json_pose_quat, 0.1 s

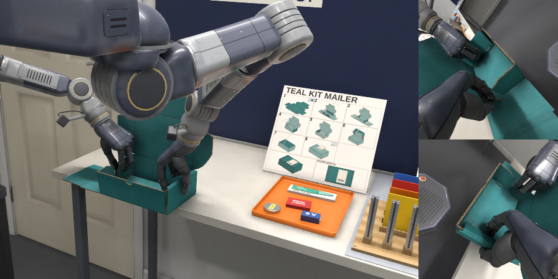R 418 -100 840, -1 -26 -96, 5 96 -26, 28, tips 15 27 123, 23 69 125, 6 70 124, -10 40 62, -21 40 56. L 446 109 841, 18 0 -98, 5 100 1, 0, tips 15 -40 123, 23 -53 124, 6 -55 124, -10 -42 56, -22 -42 51. Base. Camera -469 -616 1344, 85 41 -33, 45 -89 5
{"right": {"position": [0.418, -0.100, 0.840], "rotation": [0.001, -0.025, -0.991, 0.133], "gripper": 0.028, "thumb": [0.015, 0.027, 0.123], "index": [0.023, 0.069, 0.125], "middle": [0.006, 0.070, 0.124], "ring": [-0.010, 0.040, 0.062], "little": [-0.021, 0.040, 0.056]}, "left": {"position": [0.446, 0.109, 0.841], "rotation": [0.090, 0.025, 0.996, 0.002], "gripper": 0.000, "thumb": [0.015, -0.040, 0.123], "index": [0.023, -0.053, 0.124], "middle": [0.006, -0.055, 0.124], "ring": [-0.010, -0.042, 0.056], "little": [-0.022, -0.042, 0.051]}, "base": [0.000, 0.000, 0.000]}

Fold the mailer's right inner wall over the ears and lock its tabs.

{"right": {"position": [0.418, -0.104, 0.837], "rotation": [0.002, -0.024, -0.993, 0.119], "gripper": 0.024, "thumb": [0.016, 0.029, 0.123], "index": [0.024, 0.068, 0.124], "middle": [0.006, 0.068, 0.124], "ring": [-0.010, 0.040, 0.063], "little": [-0.021, 0.040, 0.057]}, "left": {"position": [0.446, 0.109, 0.840], "rotation": [0.089, 0.024, 0.996, 0.003], "thumb": [0.016, -0.048, 0.120], "index": [0.022, -0.049, 0.123], "middle": [0.006, -0.052, 0.123], "ring": [-0.011, -0.042, 0.056]}}
